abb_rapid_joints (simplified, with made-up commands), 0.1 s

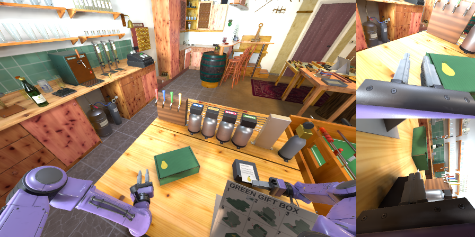R joints 70 76 33 62 71 -112 -29, 332 -484 80, 44 88 -16, 8 14 99, 0. L joints 85 21 40 119 -57 126 91, 474 103 143, 99 1 -17, 1 -100 1, 26. Torso joints 839. Base. Camera 134 -17 766, 77 -15 -62, -19 -98 0
T_ROB_R: MoveAbsJ [70.2,76.3,32.6,61.7,70.6,-112.1,-28.5], v10, fine, tool0;
T_ROB_R: g_MoveTo 0.1;
T_ROB_L: MoveAbsJ [85.5,21.3,39.7,119.0,-57.1,126.0,90.9], v10, fine, tool0;
T_ROB_L: g_MoveTo 25.9;
Set_torso [838.7];
Set_base [0.0,0.0,0.0];

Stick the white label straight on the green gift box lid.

T_ROB_R: MoveAbsJ [70.4,76.2,32.6,61.9,70.4,-112.0,-28.6], v10, fine, tool0;
T_ROB_R: g_MoveTo 0.0;
T_ROB_L: MoveAbsJ [85.5,21.4,39.7,119.0,-57.1,125.9,91.0], v10, fine, tool0;
